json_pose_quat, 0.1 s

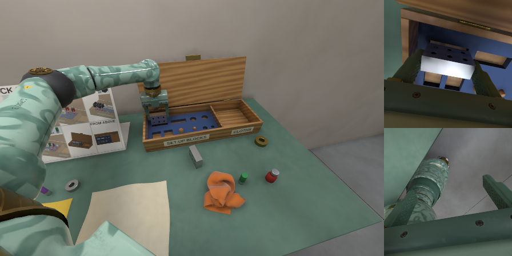R 298 -285 1107, 0 0 -100, 0 -100 0, 110. L 559 411 934, -2 -1 -100, 62 -78 -1, 76. Base. Head 26 43. Camera 154 37 1346, 66 32 -68, 43 -90 0
{"right": {"position": [0.298, -0.285, 1.107], "rotation": [0.000, 1.000, 0.000, -0.001], "gripper": 0.110}, "left": {"position": [0.559, 0.411, 0.934], "rotation": [0.000, 0.944, 0.330, -0.009], "gripper": 0.076}, "base": [0.000, 0.000, 0.000], "head": [0.449, 0.750]}

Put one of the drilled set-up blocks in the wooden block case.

{"right": {"position": [0.297, -0.285, 1.107]}, "left": {"position": [0.559, 0.411, 0.932], "rotation": [0.005, 0.944, 0.330, -0.008], "gripper": 0.066}, "base": [0.000, 0.000, -0.001], "head": [0.446, 0.749]}
